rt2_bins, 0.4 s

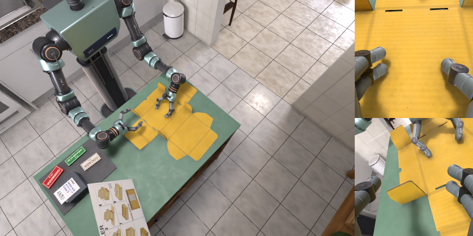R 461 -149 106, -6 92 -38, 89 -12 -43, 85, tips 0 -52 146, 12 50 147, -12 50 147. L 528 10 22, 5 -76 -65, -100 2 -10, 70, tips 0 44 145, 12 -43 147, -12 -43 146. Base. Camera 1003 -370 1251, -27 30 -91, 76 65 -1

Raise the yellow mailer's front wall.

0 114 146 127 140 77 151 83 128 128 128 128 128 128 128 128 128 128 128 128 128 128 128 109 128 128 128 128 128 128 128 128 128 128 128 128
